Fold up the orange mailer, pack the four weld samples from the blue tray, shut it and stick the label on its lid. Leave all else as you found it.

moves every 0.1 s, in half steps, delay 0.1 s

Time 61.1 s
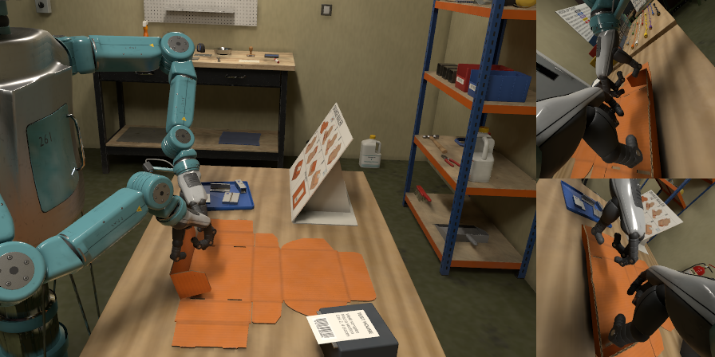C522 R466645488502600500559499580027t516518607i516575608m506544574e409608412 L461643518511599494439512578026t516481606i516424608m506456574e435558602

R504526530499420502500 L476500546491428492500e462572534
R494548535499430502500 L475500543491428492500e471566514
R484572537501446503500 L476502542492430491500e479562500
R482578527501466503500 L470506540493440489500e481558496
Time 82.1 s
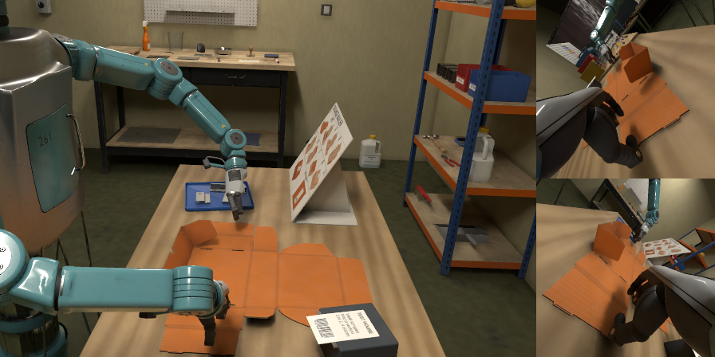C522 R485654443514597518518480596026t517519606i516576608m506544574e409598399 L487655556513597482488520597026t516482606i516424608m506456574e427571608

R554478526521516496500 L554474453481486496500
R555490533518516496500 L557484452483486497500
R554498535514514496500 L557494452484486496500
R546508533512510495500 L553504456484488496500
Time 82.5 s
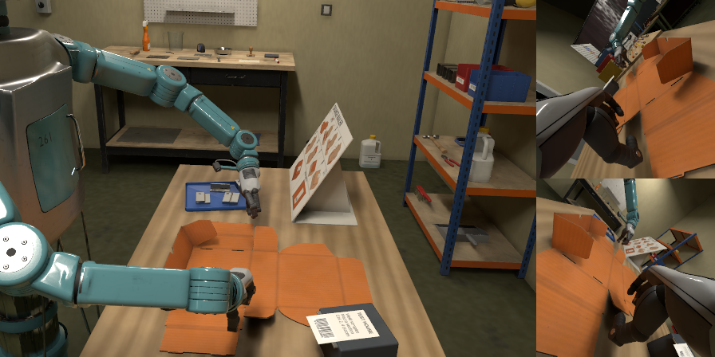C522 R497651450519594529528467590026t517519606i516576608m506544574e416599407 L499651545517594471479532592026t516482606i516424608m506456574e432576599

R530522524507506495500 L536524470490492497500
R513536514504504498500 L517538482495496497500
R505540507 L506542490
R501536507 L500536491
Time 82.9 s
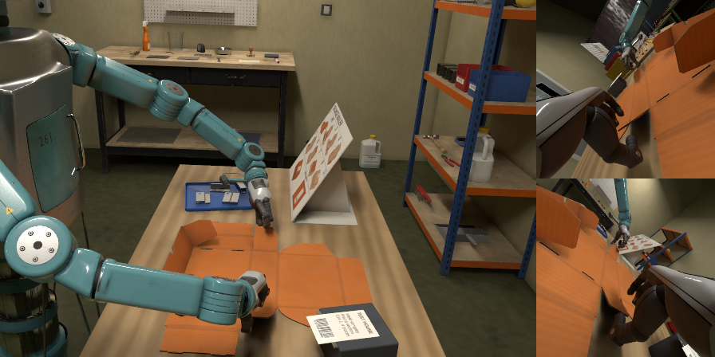C522 R501657453522592532530463588026t517519606i516576608m506544574e420599415 L504657540520592466477538590026t516482606i516424608m506456574e433584588

R500526512 L500526488
R499516518497500501500 L499516481502500501500
R501504523494498503500 L499506477506500501500
R501496526488498505500 L499496474511502504500
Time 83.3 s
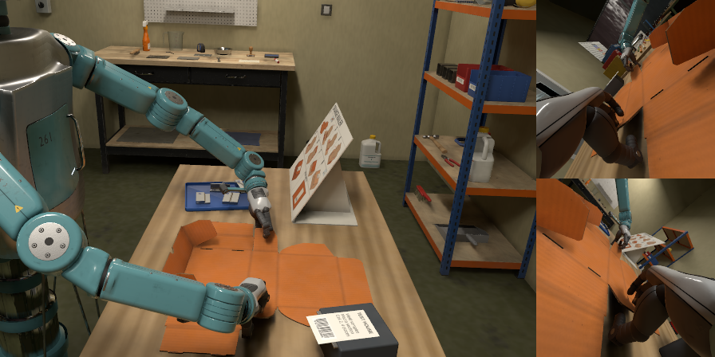C522 R501661457521593530529465589026t517519606i516576608m506544574e421600418 L504661537519593468477536590026t516482606i516424608m506456574e434587583

R502484522486498504500 L500482479514502503500
R501474519486496504500 L499472481514504503500
R500468521489496503500t499500500 L497468480510504503500
R500466525495496501500 L499468477506504501500
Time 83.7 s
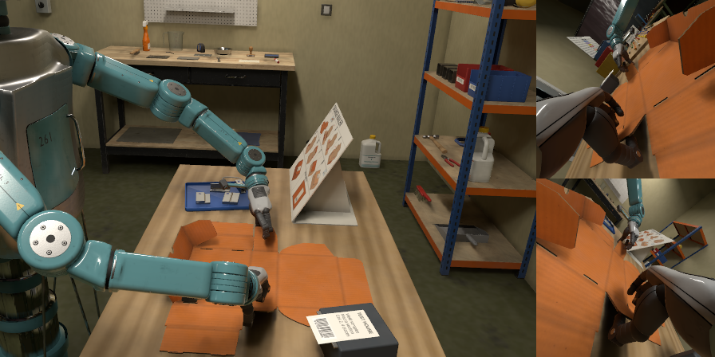C522 R501657461518596522528474592026t517519606i516576608m506544574e422598417 L503656532516596476478527594026t516482607i516424608m506456574e437579586

R499470530 L500470472e512468502
R500472532503498499500 L498470467496502500500e510476499
R501476535511498497500t500500501 L497474464489502499500
R500478537516500496500e498504503 L497480464484500496500
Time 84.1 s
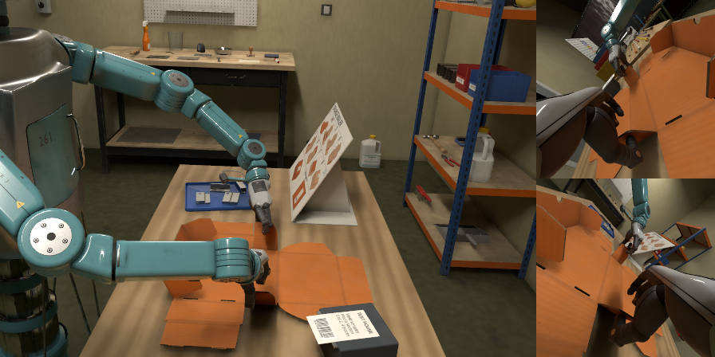C522 R501651468518595524526472592027t516518606i516576608m506544574e422598417 L503650526516595474480529593027t516482607i516424608m506456574e438575586

R499486538519500495500 L498486462482500495500
R500492537519502495500 L498490462481498496500
R503498536519504495500 L500496463480496495500
R503504536518506492500t501500499 L501504466481492494500
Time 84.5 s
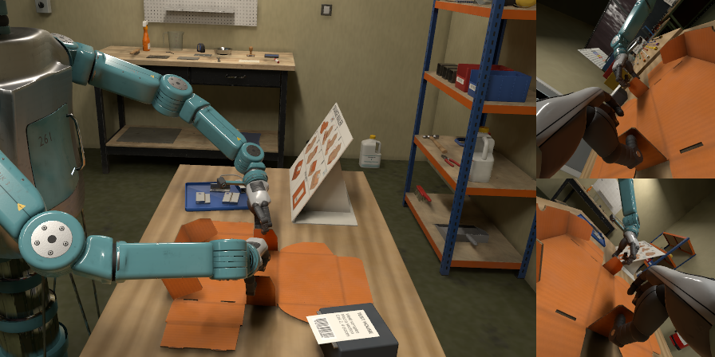C522 R502648476522590537527458587027t516518607i516576608m506544574e421601419 L503648518520590462480542588027t516482607i516424608m506456574e437579585

R500512532518508492500 L500512468481492494500
R499518530518508492500 L499518469481492494500t500499500
R501522526518508492500 L499522474481492494500
R502526522517508494500 L498524478481492494500
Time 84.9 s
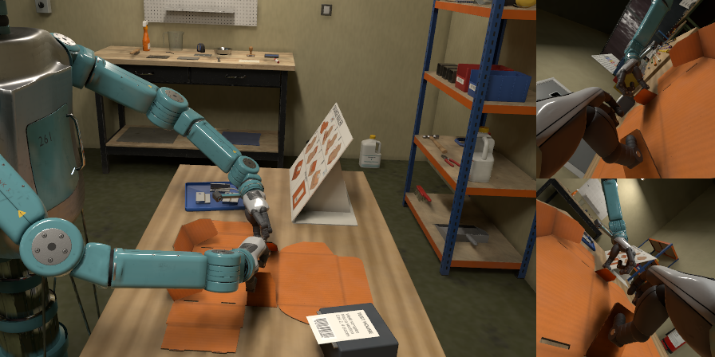C522 R502651483530583547528445579027t517518606i516576608m506544574e418606425 L503651511526583451477555580026t516482606i516424608m506456574e433589582

R502524517517508494500t501500500 L499524481483492493500
R501524514516508493500 L500524484485492494500
R500522512511506493500 L501524487487494495500
R500516509506504497500 L499516493
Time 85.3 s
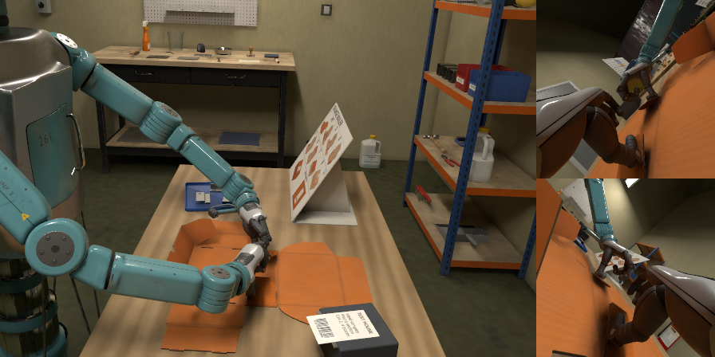C522 R503656486536576554529436571027t517518606i516576608m506544574e417608432 L503656507532576443475565572026t516481607i516424608m506456574e430596574

R500482496494496503500t500501500 L501482503508504502500
R499450486478490510500 L500452516521510507500t501500500
R496434470471486511500 L497436533529512510500t501501500
R485442457471486511500t499500500 L488442546531514511500
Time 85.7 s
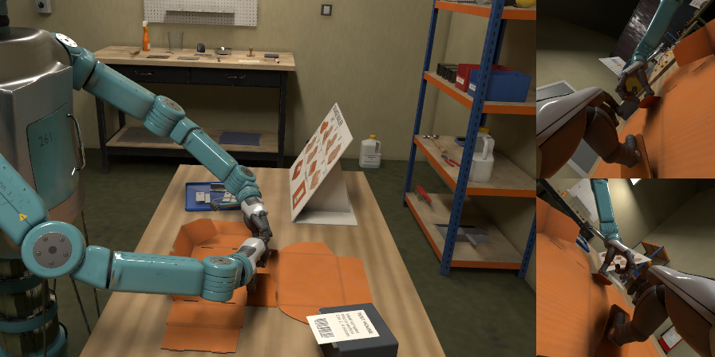C522 R502648483529584546528447580026t517519606i516576608m506544574e417605423 L503648511527583452477554581026t516481606i516424608m506456574e434587584

R477458436471486511500e509460424 L480458567531516511500
R470474419471486511500e503460426 L476474583532516509500
R465486411472486509500e495466433 L471488592528514507500
R460496413474486508500 L465496590527514506500
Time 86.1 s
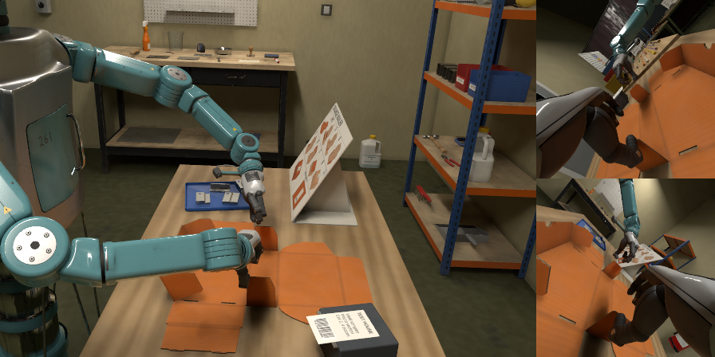C522 R496642467519594529523467592026t516519606i516576608m506544574e417598408 L498642527518593469484534593026t517482606i516424608m506456574e436570596

R455510417478486506500 L459512589522512506500
R449524420481488505500 L454524584519510504500
R446532421484490504500 L449532581517510503500
R447534424486492504500 L451532578517510503500
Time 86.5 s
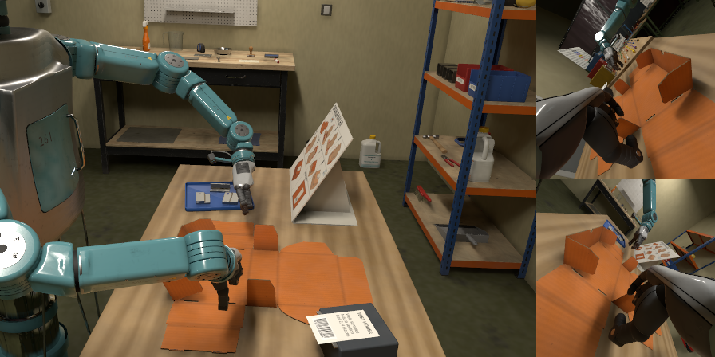C522 R485646449514598516516482597026t516519606i516576608m506544574e411595397 L488646546514597482490520598026t517482606i516424608m506456574e431564606

R453536432487492502500 L458538570514510503500
R463542444489492503500 L465544558512508502500
R478552467492496502500 L477554536
R490556485 L492556514
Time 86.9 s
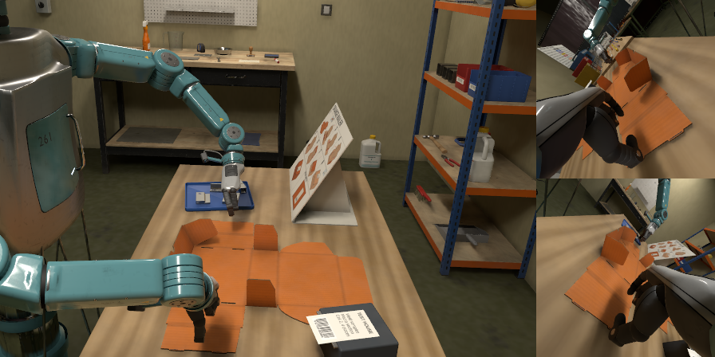C522 R477655437512599509511489599026t516519606i516576608m506544574e405595393 L481656558511599489495511599026t517482606i516424608m506456574e427566610

R498538496 L498538503
R500514500
hold
hold
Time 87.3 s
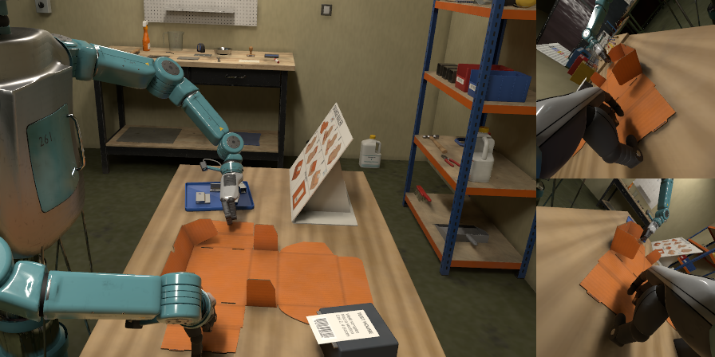C522 R476660437512599509511490599026t516519606i516576608m506544574e405597394 L480660559511599489495511599026t517482606i516424608m506456574e427570609

hold
R501514507 L502514504
R499526513 L502526508
R500526512 L500526504
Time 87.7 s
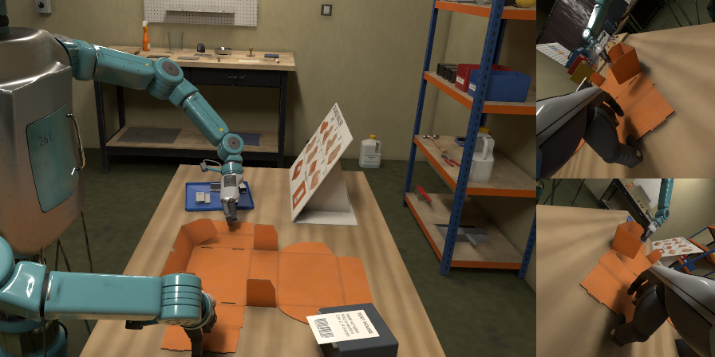C522 R476663438512599509511490599026t516519606i516576608m506544574e405598396 L481663560511599489495511599026t517482606i516424608m506456574e427572608

R501516507 L501516498
R501508507 L500508491
R501504514 L498506487
R502504517 L499506486
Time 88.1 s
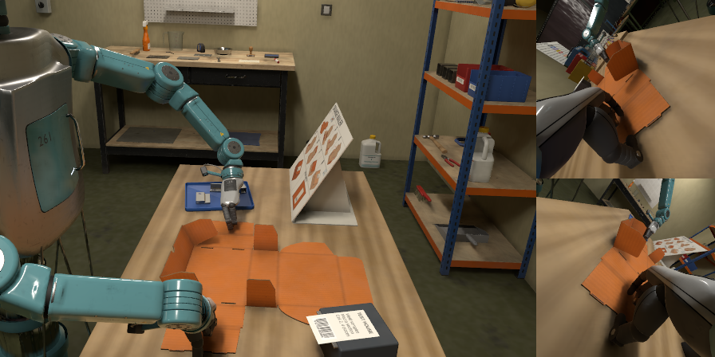C522 R476665439512599508512490599027t516518606i516576608m506544574e406599397 L481665559512599490495511599027t516482607i516424608m506456574e428573606

R502504517 L498504483t500499500
R500502516t500501500 L497504485499502502500
R499500513 L499500486t499497499
R500496512t500503499 L498498487
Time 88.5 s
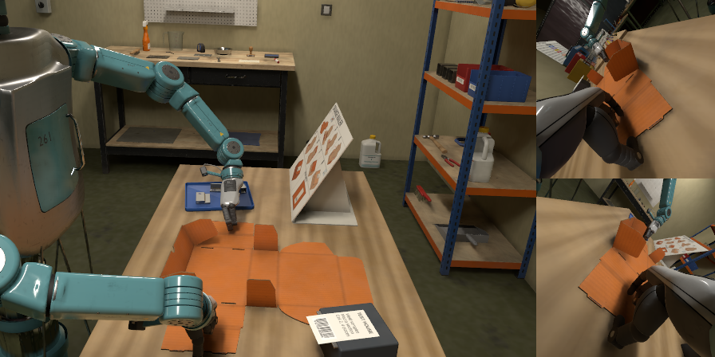C522 R477664440512599508512491599029t516516607i516576608m506544574e406599397 L481665558511599491495510599029t517484607i516424608m506456574e428573606

R500494512t500504499 L498494487t499496499
R500490512 L499490486
R499484513t500505498 L499484486t500495498
R501480514t500506497e504490493 L499480486
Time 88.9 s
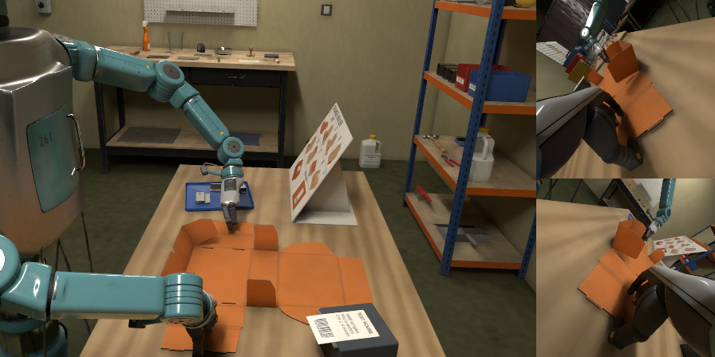C522 R476663440512599508511491599030t516515608i516576608m506544574e405599396 L481663558511599490496510599029t516485608i516424608m506456574e428571607

R500478516t500507497 L497478485t500493497
R500476521504498500500t500507496 L497478480496502500500
R499476527509498500500t500507496 L498476476493502501500t500493497
R500476532512498500500t500508496 L496476470490502501500t500493497
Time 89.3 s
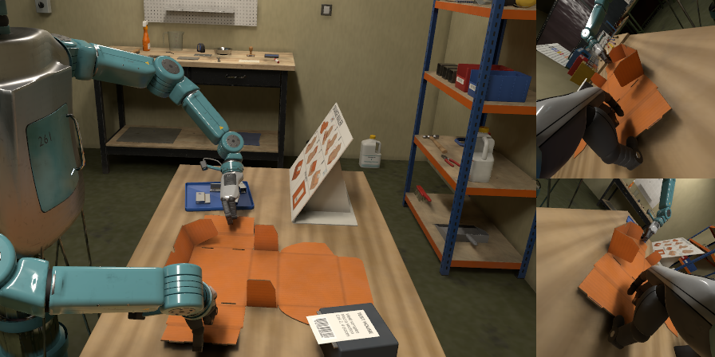C522 R477658441512599509511489599029t516516608i516576608m506544574e405597394 L481658557512599489496512599028t516483607i516424608m506456574e428568609

R500478537512498500500t500508496 L496478466488502500500t501493497
R500482541513498501500 L497482464488502500500
R500486544514498499500t501507497 L497488461487502502500
R499494546513498501500 L497492457487502502500
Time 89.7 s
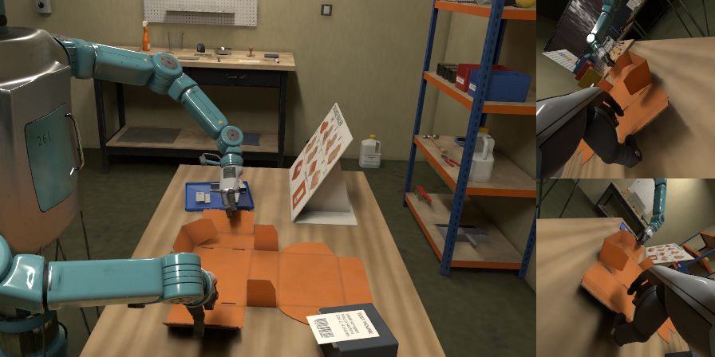C522 R477651445514598516510483598023t517521605i516576608m506544574e405596394 L481652553512598482496518598024t516479605i516424608m506456574e427567610

R500500544513498501500 L497494457487502502500
R500502537512498500500t501499501 L499494465488502500500t501500500
R500490528510498499500t500498501 L499484474489502499500
R498496520t499497502 L496490482t500500501
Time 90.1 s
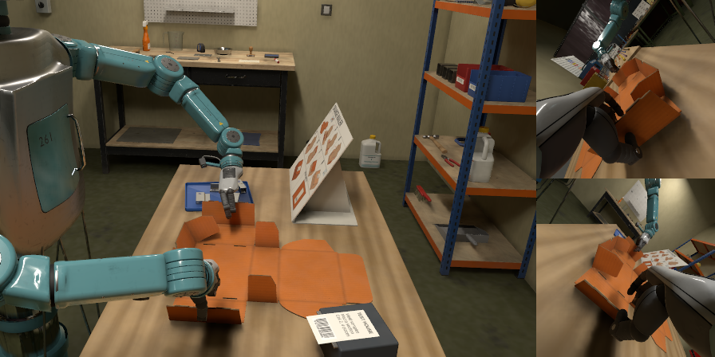C522 R477649453514596523509476597021t517524604i516576608m506544574e406598396 L480650546512596475497526597024t517479605i516424608m506456574e427569609

R500502509504500500500t500496502 Lt500500501m500501500
Rt500496502
R499508502502500501500t499496502 L499500495
R498508503 Lt499499500
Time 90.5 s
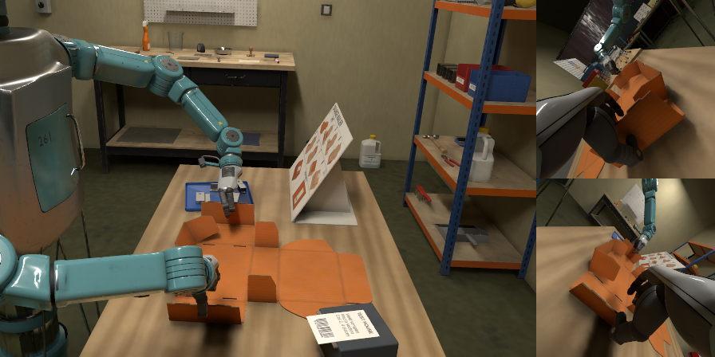C522 R477648453514596524509474596025t516520606i516576608m506544574e406598396 L480649545512596474498526596026t517481607i516424608m506456574e427569609

Rt499498501 Lt500499499
Rt500498501
Lt500499499
hold
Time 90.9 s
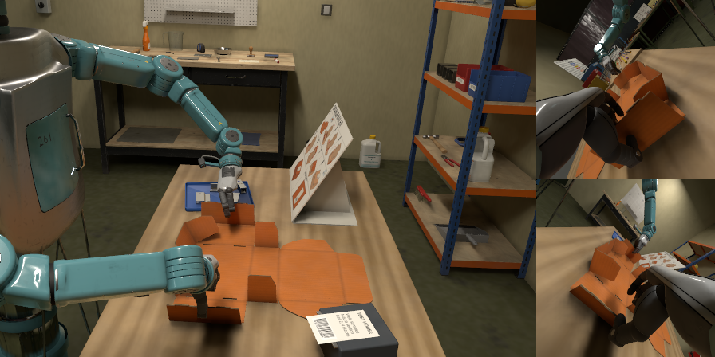C522 R477648453514596524509474596027t516518607i516576608m506544574e406598396 L480649545512596474498527596026t516481606i516424608m506456574e427569609

L500502500
R499510493 L504504518
R500510479502502501500 L509508542
R499516469 L510514556
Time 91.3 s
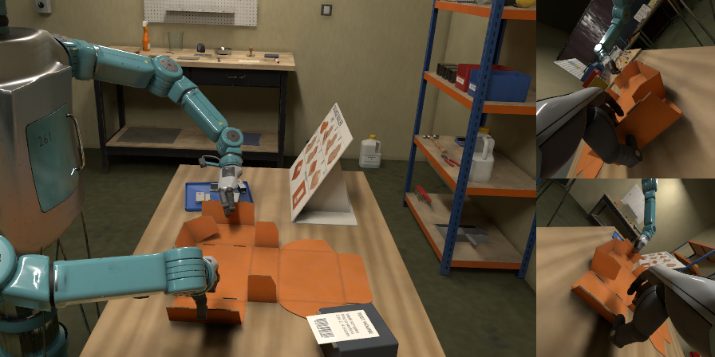C522 R477649451513596524510474596028t516517607i516576608m506544574e405598395 L481650549512596474498527596025t516481606i516424608m506457574e426569610

R499520465t500501500 L505516556
R499518474 L500486528502500501500t500501501
R499514486 L500450491507500499500
R500512491503500499500 L503446451512494500500e515438502
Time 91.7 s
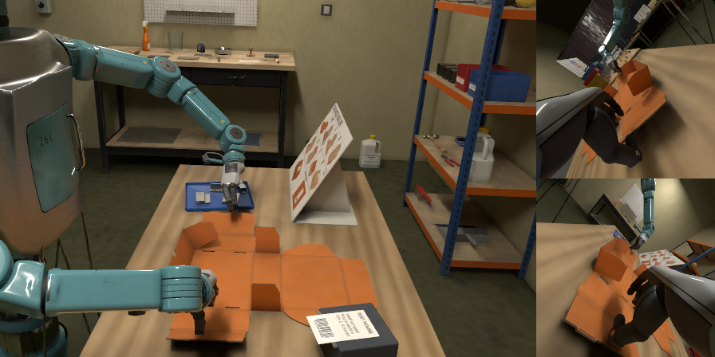C522 R477653446513596525510474596027t516518607i516576608m506544574e404598395 L481647555512596475498525597026t516481606i516424608m506457574e425567612

R500512491 L503464421516488500500
R500516491503500499500 L505480397517484498500
R499518493503498499500 L507490387518482496500
R499518495504498500500 L506498388518482496500
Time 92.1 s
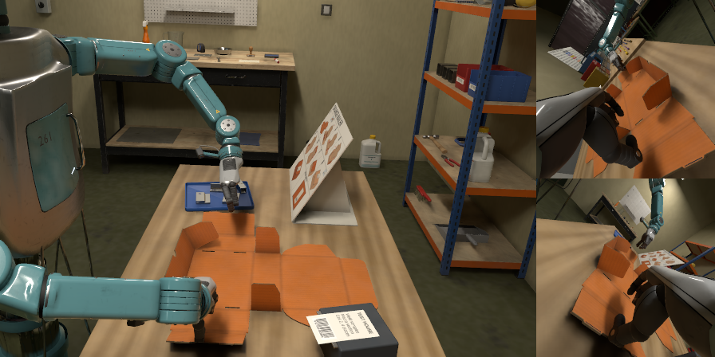C522 R477656444514595527509471595027t516518607i516576608m506544574e404599396 L483642535515598489487513598026t516482607i516424608m506457574e434555603

R500516500504500500500 L505508395515484497500
R500516504505500499500t500501499 L503532405511488497500
R501516507507500499500 L500556415506492497500
R500512512507500499500 L499572426
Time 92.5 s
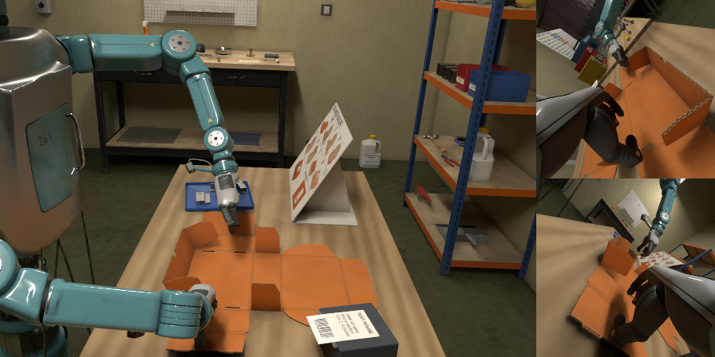C522 R477659445514594531509467594027t516518606i516576608m506544574e405601399 L483648515517598499479505598026t516482607i516424608m506457574e444550581

R502508513505500499500 L498576435
R500506512t501500500 L499568458
R499504513503498499500 L496556482
R500502525505498499500 L498544496
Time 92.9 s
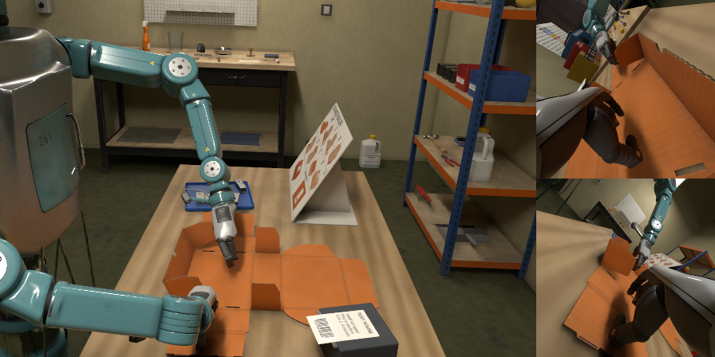C522 R477661448514593534508464593026t517518606i516576608m506544574e405603401 L483663506517598499478505598026t516482607i516424608m506457574e445564571

R502500538510500499500 L500534500
R501500542512500500500 L500522500
R503498539512498500500
R505490532509498500500
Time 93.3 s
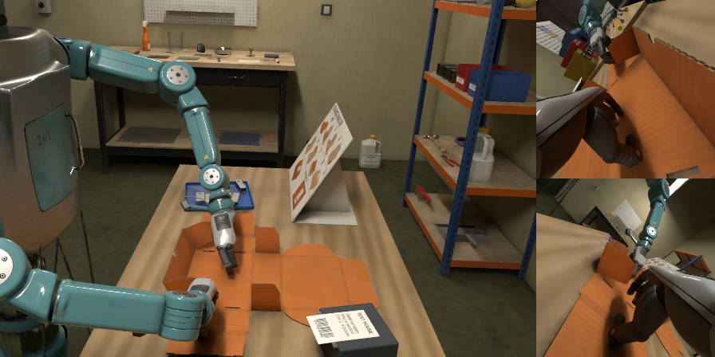C522 R477660456515590541507458590026t517518606i516576608m506544574e406605405 L483665506518598500478504597025t516481606i516424608m506457574e445566570

R504478525504500500500e498498492 Lt500501501
R504470521496502500500t499500500
R505468519490502501500
R505468524485502503500 Lt500502501
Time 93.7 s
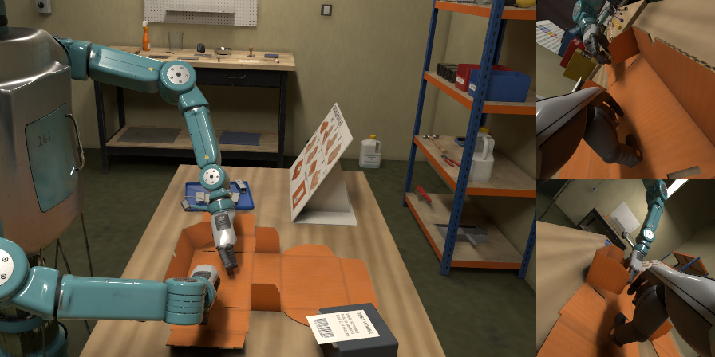C522 R477654461515591539508460591026t516518606i516576608m506544574e406604402 L483665506518598500478504597026t516481606i516424607m506457574e445566570

R505468528480502503500
R504468534477502503500
R506470538477502503500
R507474541477502503500 L499522502
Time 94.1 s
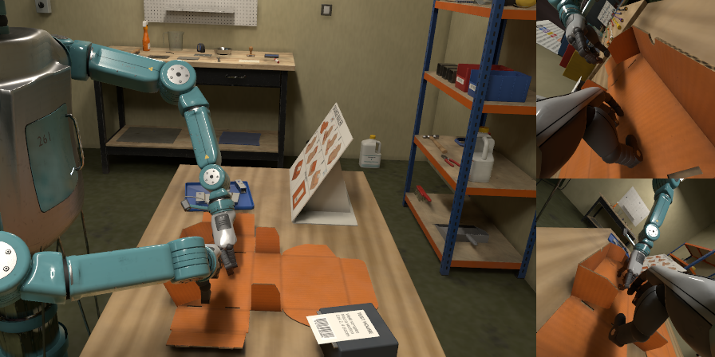C522 R477647467514596524510475596026t516518606i516576608m506544574e409599401 L483665506518598500478504597026t516481606i516425607m506457574e445565570

R506480538480502503500
R501496505
R501510466
R501498441 Lt499502502
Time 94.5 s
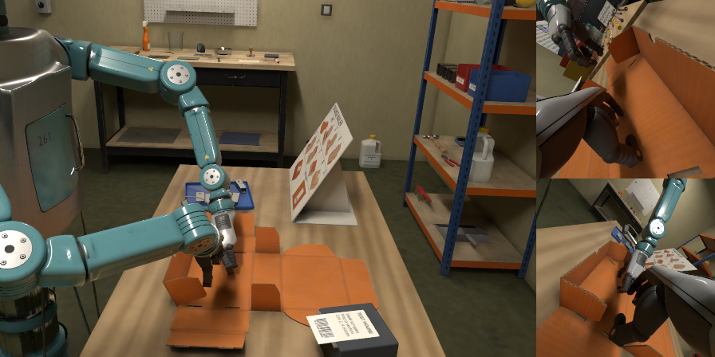C522 R477646468513598515511484598026t516518606i516576608m506544574e412597401 L483665506518598500478504597026t516481606i516425607m506457574e445565569

R501472441504500500500
R500450459506498501500
R502440480507498499500
R504456493
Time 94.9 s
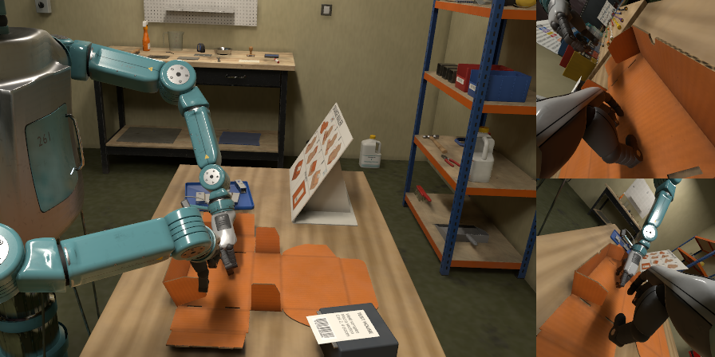C522 R477636460513597519510480597026t516518606i516576608m506544574e409594394 L483665506518598500478504597026t516481606i516425607m506457574e445565570

R503484499502500501500
Lt499503502
R504502500502500501500
R504502500
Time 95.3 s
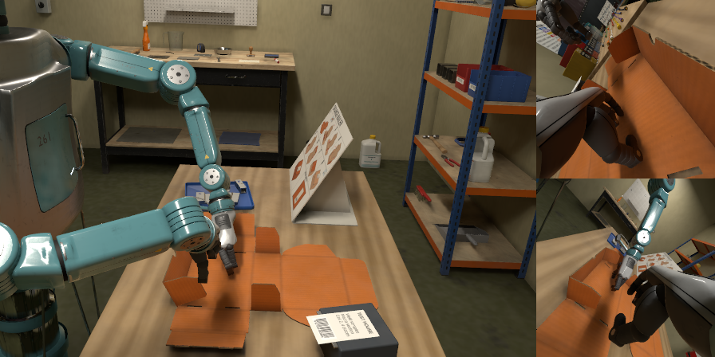C522 R477634459513597520510479597026t516518606i516576608m506544574e409593394 L483665506518598500478504597026t516482606i516425607m506457574e445565569

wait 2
Li500500501
R506504501
R507504499
hold
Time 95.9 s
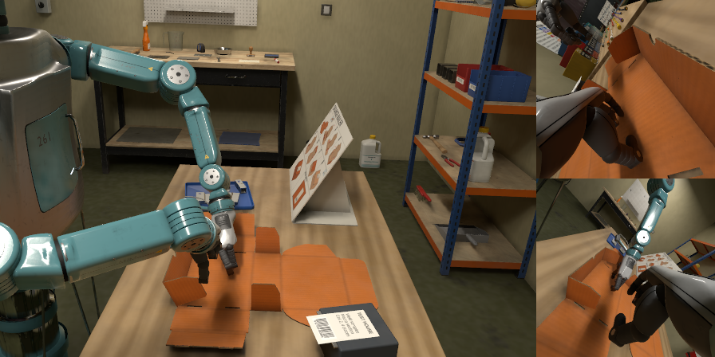C522 R477634460513597520510479597026t516518606i516576608m506544574e409593394 L483665505518598500478504597026t516482606i516425608m506457574e445565569

hold
R505516475 Lt499502502
R509530448502498501500 Li500499500
R511542421504496500500
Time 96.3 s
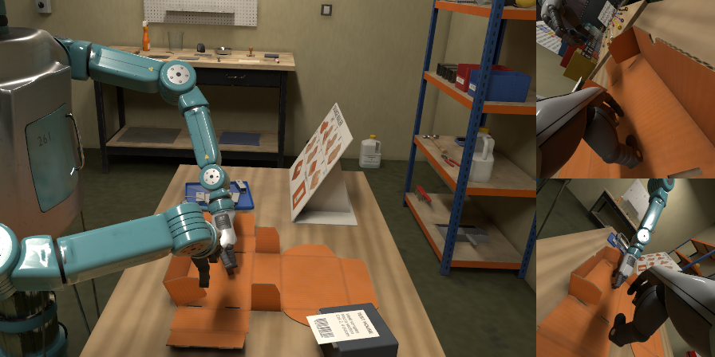C522 R478637454513597520510478597026t516518606i516576608m506544574e408593393 L483665505518598500478504597026t516482606i516425608m506457574e445565570

R513548408e492498491
R511554412504496500500e497500498
R510560425507496499500e506506510
R507566451510498499500
